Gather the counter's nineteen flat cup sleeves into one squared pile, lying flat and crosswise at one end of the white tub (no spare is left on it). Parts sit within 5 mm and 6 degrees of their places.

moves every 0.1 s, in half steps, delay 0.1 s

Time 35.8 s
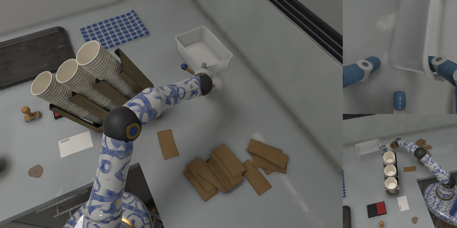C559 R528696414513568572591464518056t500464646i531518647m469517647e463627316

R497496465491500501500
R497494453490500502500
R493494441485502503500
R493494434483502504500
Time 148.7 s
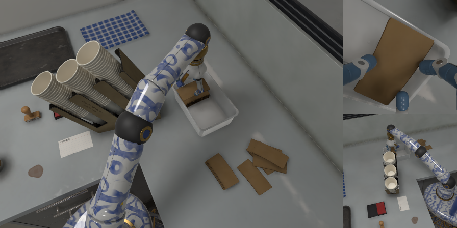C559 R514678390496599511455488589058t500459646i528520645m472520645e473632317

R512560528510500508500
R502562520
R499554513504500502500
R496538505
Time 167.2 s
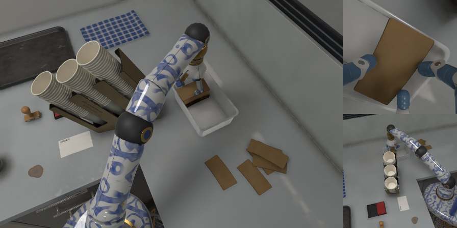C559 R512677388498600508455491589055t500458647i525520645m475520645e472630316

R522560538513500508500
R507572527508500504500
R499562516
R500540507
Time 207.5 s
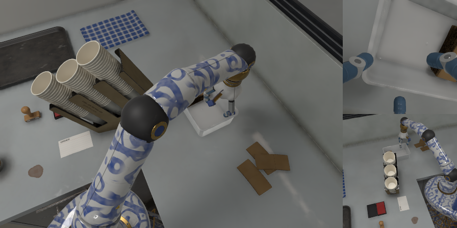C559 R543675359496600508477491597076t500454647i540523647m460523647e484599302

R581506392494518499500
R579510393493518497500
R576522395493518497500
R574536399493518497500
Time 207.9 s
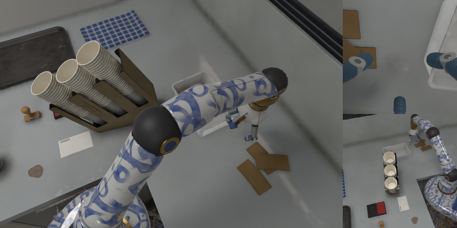C559 R559677336498600504490495599076t500454647i540523647m460523647e491599296

R568546408493518497500
R558548423496514498500
R542540441496510498500
R528526460496508498500
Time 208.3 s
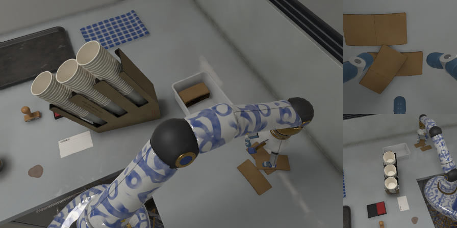C559 R573687318499600501501499600076t500454647i540523647m460523647e499604292

R513512481
hold
hold
hold
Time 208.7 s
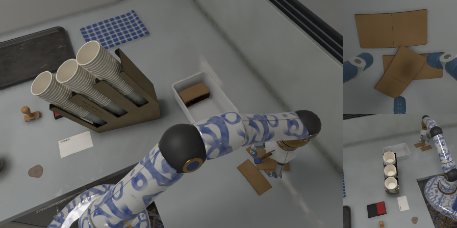C559 R576689315500600500504500600076t500454647i540523647m460523647e500605292

R515516514t500496500i503502500m497502500
R531536527
R546552538498502501500m497502500
R549558542
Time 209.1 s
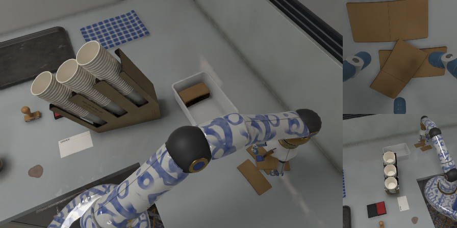C559 R581695319499600499504501600083t500450647i542525647m457524647e506615294

R534554527499502498500
R516542513
R504522502
hold
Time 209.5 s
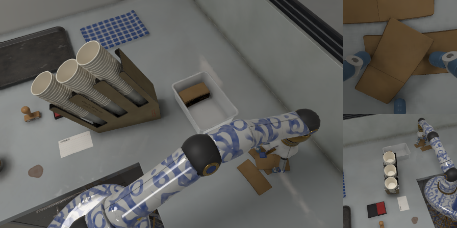C559 R586704323500600498505502600084t500450647i543525646m457525647e511626295

hold
Rt500503500i498498500m502499500
R500502500t500508500i493496500m507496500
Rt500512500i490494500m510494500
Rt500511500i490494500m510494500
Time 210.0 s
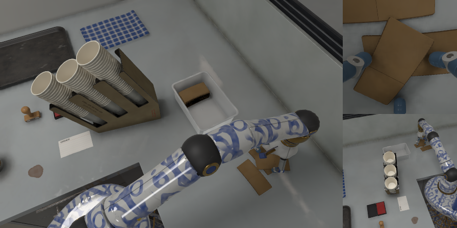C559 R585704323500600499505501600075t500456647i541524646m461523647e511625295

Rt500505500i491495500m504498500
Rt500501500i501500500m504497500
Ri501500500m504497500
hold
Rt500503499i498498500m502498499
Rt500507499i492495499m508494498
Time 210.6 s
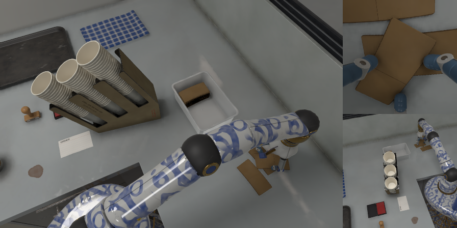C559 R586704323500600499505501600066t500460647i536521646m465521647e511625295

Rt500512497i487492497m513491496
R500502500500500500500t500513496i485491496m515490495
R500502500t500513497
hold
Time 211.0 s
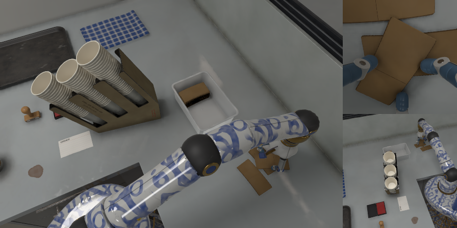C559 R586704323500600499505501600058t500460647i528521645m471521646e511626295

Rt500514497
hold
hold
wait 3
R500480500
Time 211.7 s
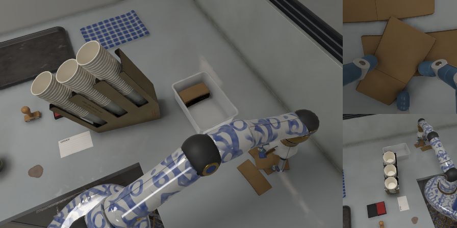C559 R586704323500600499505501600056t500460647i526521645m473521645e511626295

R495454503
R476426522502496499500
R453412541503490500500e458444517
R430410561501486502500
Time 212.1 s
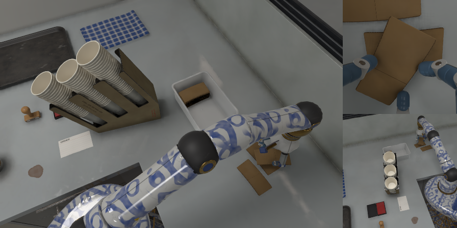C559 R581691327500600500502500600056t500459647i526521645m473521645e506617297

R417416573501484502500
R407436583502482503500
R398456589502480503500
R395480594502478503500
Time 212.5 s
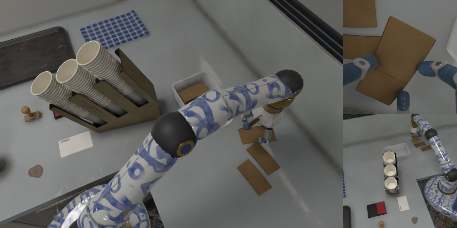C559 R562677344499600501489499599056t500459647i526521645m473521645e493606302

R391494596504478502500
R393500595504478502500
R393500595504478502500
R393502595504478502500
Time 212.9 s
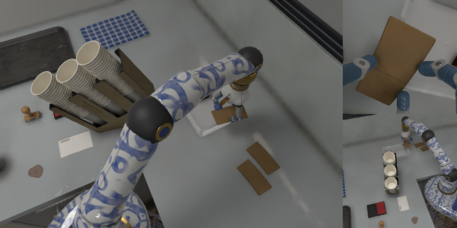C559 R540677364498600503473496596056t500459647i526521645m473521645e482602307

R393502595504478502500
R400502590503480500500
R410500580503482500500e461514532
R430500561503486500500e467512526
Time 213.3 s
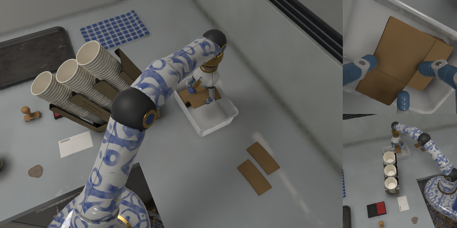C559 R519677383497600505460494591056t500459647i526521645m473521645e473604314

R453500541503490500500
R475500520
hold
R500500500
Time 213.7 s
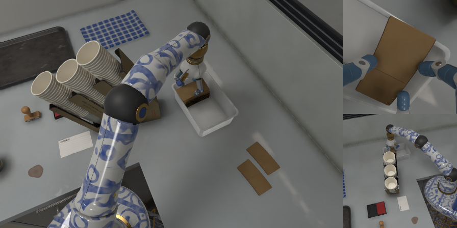C559 R512677388497600506456494589056t500459647i526521645m473521645e470605316

hold
hold
hold
R513510522507500503500
R524524542512500506500
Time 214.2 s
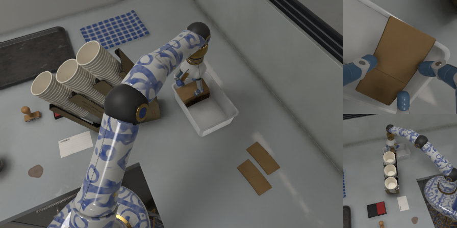C559 R512677389497600506456493589056t500459647i526521645m473521645e471606317

R522548541510500508500
R511562529
R502554516
R500538507503500500500
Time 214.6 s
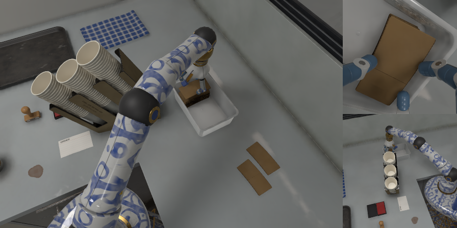C559 R516687396493599512456486589056t500459647i526521645m473521645e476616321

R500518503
hold
hold
hold
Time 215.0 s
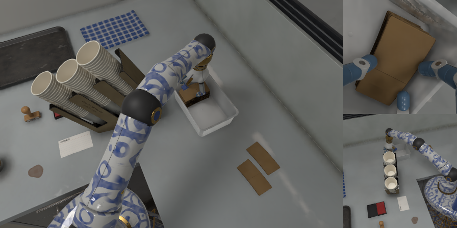C559 R516691397493599513456485589056t500459647i526521645m473521645e477616321

Rt500514497i495493498m508492497
Rt500510498i499496499m503494499
Rt500501499i507500501m495499501
Rt500495500i513504502m489503502
Rt500494500i514504502m487503501
Ri510502500m490502500
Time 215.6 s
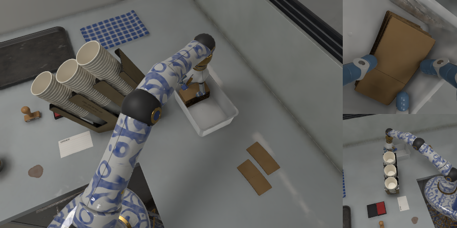C559 R516691397493599513456485589067t500457647i534522646m466522647e477616321

Rt500498500i506500500m495500500
Ri503500500m499500500
Ri499500500
hold
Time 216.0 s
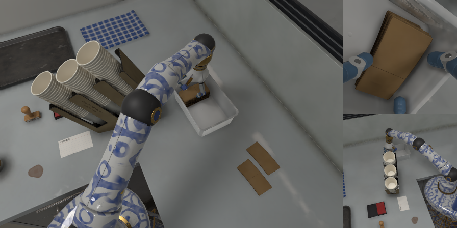C559 R516691397493599513456485589077t500454647i541523647m460523647e477616321

hold
R500478497
R503452490500502500500
R512424475500508500500
R522416455497518500500
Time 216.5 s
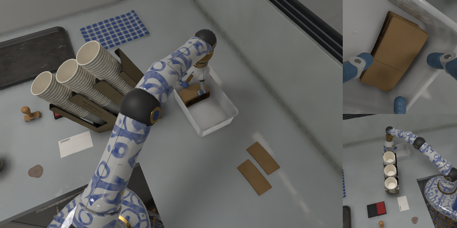C559 R516682395493599513458485590077t500454647i540523646m460523647e476612319

R540442421494536502500
R554478389491554504500
R561498371489564505500
R560502370491566504500
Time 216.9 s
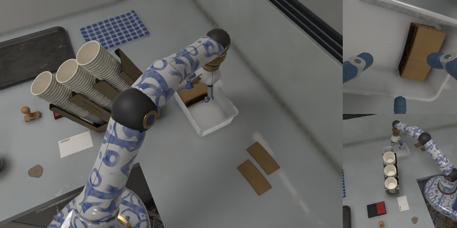C559 R527675374495599510491489599077t500454647i540523646m460523647e476599309

R561504371490566502500
R563504370490566502500e499474467
R563506370490566502500
R561506371490566500500
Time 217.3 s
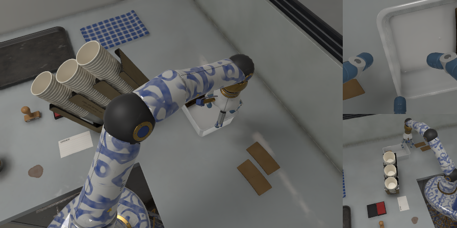C559 R539676347497600507538495592077t500454647i540523646m460523647e476592300

R560514373490566500500
R559528378492564499500
R552546393493556497500
R543558408493546497500
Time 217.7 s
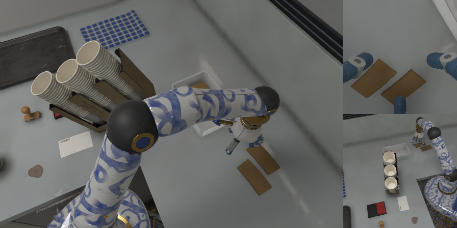C559 R552681322499600503575499567077t500454647i540523646m460523647e480591296

R532554434494534499500
R521538456496522498500
R509520479499510498500
hold
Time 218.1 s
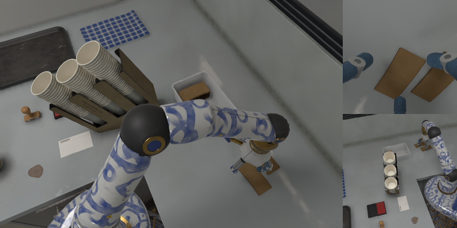C559 R556690312500600500585500552077t500454647i540523646m460523647e484594296

hold
hold
R519516496t500496500i503502500m497502500
R541536488
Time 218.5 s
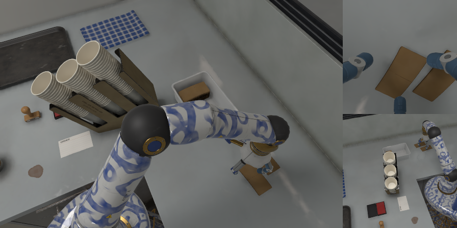C559 R558691311500600500585500552078t500453647i540524646m460524647e485595296

R560554485
R562560483
R544554489i501500500m499500500
R519542496
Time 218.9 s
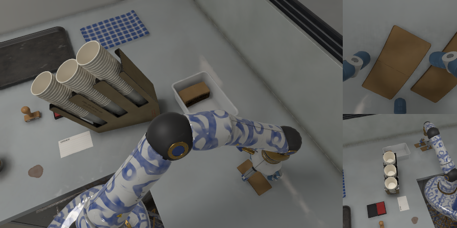C559 R569702308499600500585501552083t500450647i543525646m457525647e496605297

R504524499
hold
hold
hold
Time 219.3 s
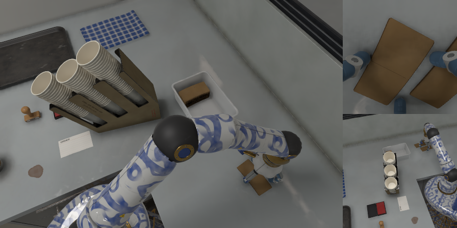C559 R570705308500600501585499552084t500450647i543525646m457525646e497606297

Rt500506500i495497500m505497500
Rt500511500i490495500m510494500
Rt500512500i489494500
Rt500503500i489494500m510494500
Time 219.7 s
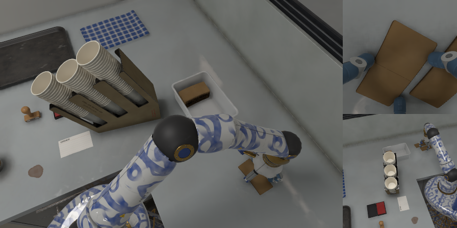C559 R570705308501600501585499552073t500457647i539523646m461523647e497606297

Rt500502499i498498500m503498500
Rt500506498i493495498m507495498
Rt500511498i488492497m512492497
Rt500510498i487492497m513491497
hold
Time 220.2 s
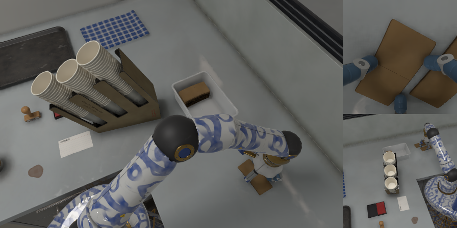C559 R570705308500600500585500552064t500460646i533522646m467522646e497607297

hold
R497482500
R493458505500496500500
R478430528500484500500
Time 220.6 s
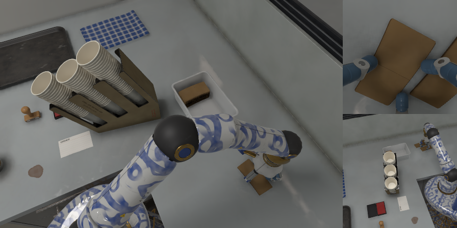C559 R570703308500600500585500552059t500459646i529521645m471521646e496605297

R460416555501472502500
R445412578501460502500e447460508
R436416589503452500500e444464510
R428432599503446500500
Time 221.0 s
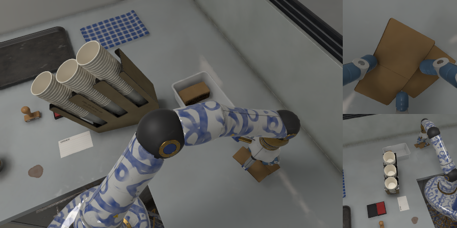C559 R561686321500600501571499570059t500459646i529521645m471521646e485596298

R423450606501444502500
R420472612502440503500
R418488616504438502500
R418498616504438499500
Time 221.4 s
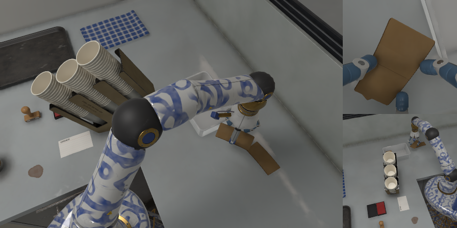C559 R544677343499600503536498593059t500459646i529521645m471521646e477594301

R416500617504438499500
R416502617504438499500
R417502615506440501500
R422502608504442499500
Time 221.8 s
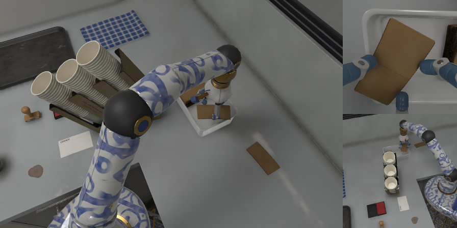C559 R527677368498600504492496600059t500459646i529521645m471521646e473598308

R430502598504448499500
R446502577504460499500
R464502550503472500500
R483500524503486500500
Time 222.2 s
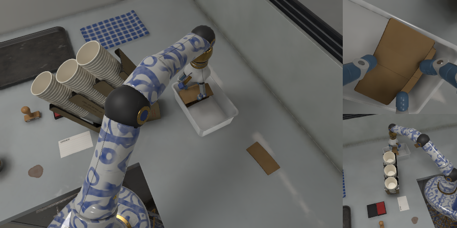C559 R514677386497600505459494591058t500459646i528521645m471521645e471604315

hold
R500498500
hold
R502502503503500500500
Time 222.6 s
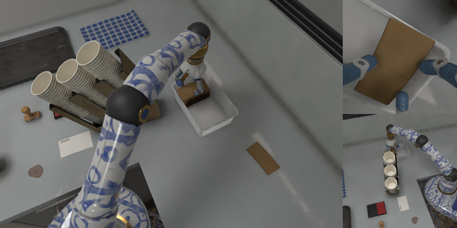C559 R512677388497600506456493589058t500459646i528521645m471521645e471605316

R512510521510500503500
R521522537516500506500
R518544536515500507500
R508558526510500503500
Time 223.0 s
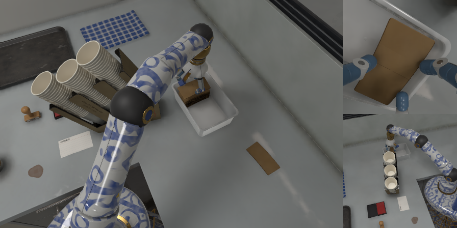C559 R515680393494599513456485589058t500459646i528521645m471521645e476609317

R502552516506500501500
R500534507
R501516502
hold
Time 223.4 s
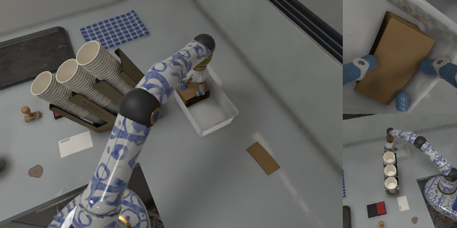C559 R515690396493598516456482588058t500459646i528521645m471521645e477612319

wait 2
Ri497494499m505494498
Rt500507499i500496500m501496499
Rt500499500i507500501m494500501
Rt500495500i511503501m489502501
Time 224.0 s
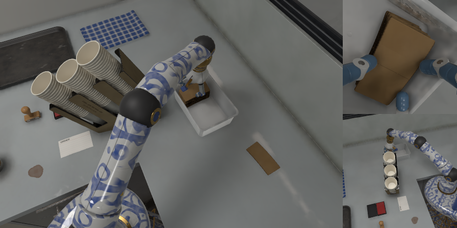C559 R515690396493598516456482588059t500459646i529520645m471521645e477612319

Rt500495500i511503501m488503501
Rm493502501
hold
hold
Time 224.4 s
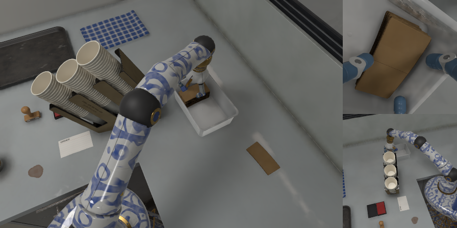C559 R515690396493598516456482588077t500454646i540523646m459523647e477612319

hold
hold
R502480499
R505456494500502500500
R512430479498506501500
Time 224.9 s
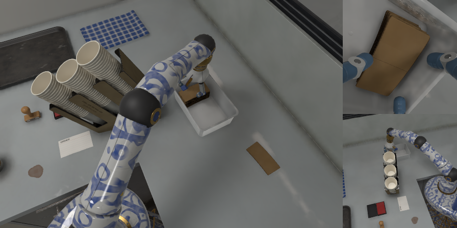C559 R516686396493598516457482588077t500454646i540523646m459523647e477611318

R525420463497516502500e496470481
R549442434492536503500
R570476412489556505500
R584498397489566505500
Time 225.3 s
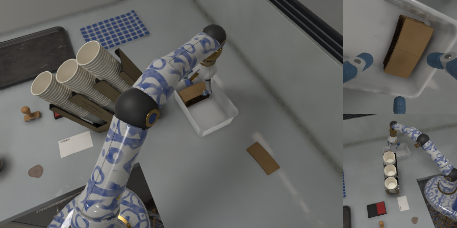C559 R525674383494599514480485597077t500454646i540523646m459523647e477604312

R584504394489570505500
R582504394488570504500
R583504395488570504500
R584504394490568502500
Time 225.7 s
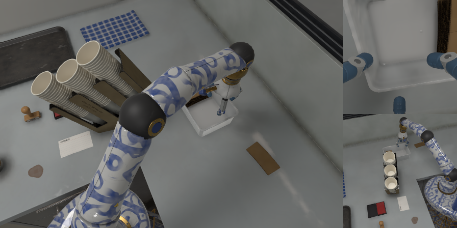C559 R543675361496600509530493595077t500454646i540523646m459523647e482601306

R584504394488568501500
R584506397490568500500
R582516401492568499500
R566540417493556497500
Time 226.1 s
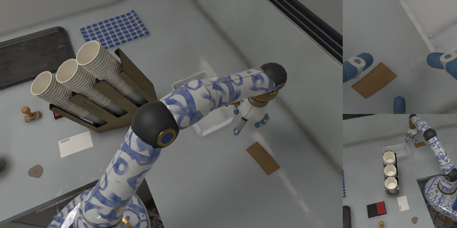C559 R560677340498600503572499570077t500454646i540523646m459523647e489602302

R548562437493540497500
R530562462496526498500
R518548477496514498500
R508524490499506498500
